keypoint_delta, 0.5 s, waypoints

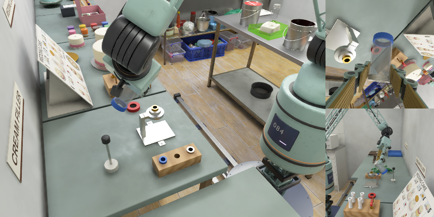R -98 424 648, -12 72 69, -77 -50 39, 52. Camera 652, 0 63 78, 100 -1 0

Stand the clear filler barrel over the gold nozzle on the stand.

R526476488495462542489490499
